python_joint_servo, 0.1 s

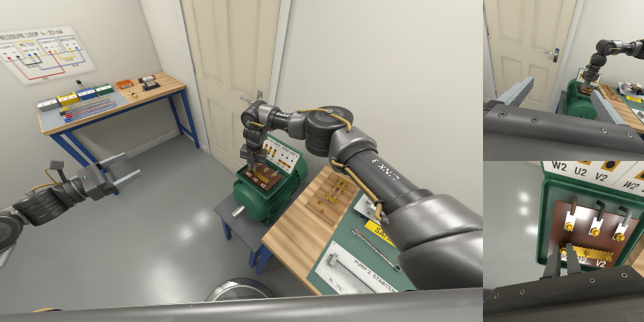R joints 85 0 -104 51 -76 5 165, 617 -75 74, 0 0 -100, -39 -92 0, 12. L joints -9 50 20 120 -41 13 -119, 490 348 262, 71 -71 -7, -70 -71 5, 110. Torso joints 814. Camera 129 -3 659, 68 -3 -74, -4 -100 0
right.servo_j([1.491, 0.000, -1.812, 0.896, -1.330, 0.090, 2.886])
right.gripper.move(0.012)
left.servo_j([-0.163, 0.873, 0.351, 2.095, -0.713, 0.235, -2.081])
left.gripper.move(0.110)
torso.move(0.814)

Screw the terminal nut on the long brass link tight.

right.servo_j([1.491, 0.000, -1.814, 0.897, -1.330, 0.091, 2.878])
right.gripper.move(0.027)
